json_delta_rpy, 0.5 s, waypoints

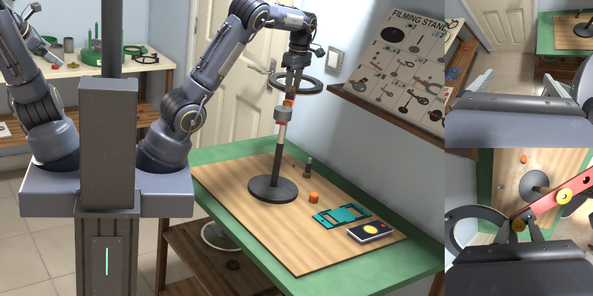R 288 -593 1148, 0 0 -100, -65 76 0, 40. L 371 204 1193, 46 -61 -64, -87 -45 -20, 110. Base. Camera -1337 -54 1717, 88 -17 -44, -14 -98 10

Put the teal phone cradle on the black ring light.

{"right": {"position": {"x": -10.4, "y": -3.5, "z": 24.3}, "rotation": {"roll": -1.3, "pitch": -0.3, "yaw": 2.0}, "grip": 0.72}, "left": {"position": {"x": 0.2, "y": 0.0, "z": -0.1}}, "base": {"forward": 0.1, "left": -0.1, "turn_left": 0.0}}
